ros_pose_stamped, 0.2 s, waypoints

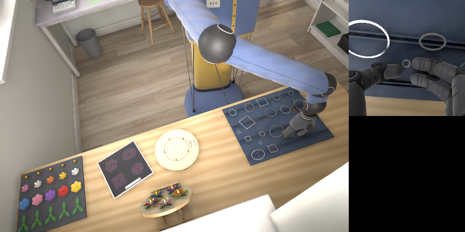R 717 264 794, -1 1 -100, -27 96 2, 14, tips 0 -19 158, 15 17 160, -15 17 160. Base. Camera 1193 -225 1848, -53 -7 -84, 7 99 -13
pose: {position: {x: 0.7175, y: 0.2643, z: 0.7936}, orientation: {x: 0.135, y: -0.991, z: -0.007, w: 0.004}}
gripper: {position: 0.0144}
thumb: {thumb_x: 0.0000, thumb_y: -0.0194, thumb_z: 0.1582}
index: {index_x: 0.0152, index_y: 0.0175, index_z: 0.1597}
middle: {middle_x: -0.0152, middle_y: 0.0175, middle_z: 0.1597}
base: {forward: 0.0000, left: 0.0000, turn_left: 0.000}

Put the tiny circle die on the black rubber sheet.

pose: {position: {x: 0.7178, y: 0.2631, z: 0.7900}, orientation: {x: 0.135, y: -0.991, z: -0.007, w: 0.003}}
gripper: {position: 0.0146}
thumb: {thumb_x: 0.0000, thumb_y: -0.0195, thumb_z: 0.1582}
index: {index_x: 0.0152, index_y: 0.0177, index_z: 0.1597}
middle: {middle_x: -0.0152, middle_y: 0.0177, middle_z: 0.1597}
base: {forward: 0.0001, left: 0.0002, turn_left: 0.000}
